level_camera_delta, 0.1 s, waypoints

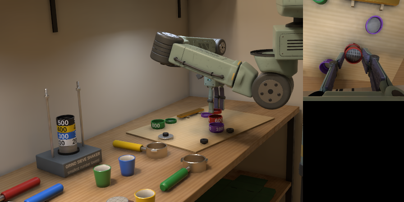R 241 435 1677, -1 100 0, 64 1 77, 49. Base. Camera 509, -1 23 97, 100 5 0

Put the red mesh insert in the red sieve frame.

R500499497500500500492 B499500500
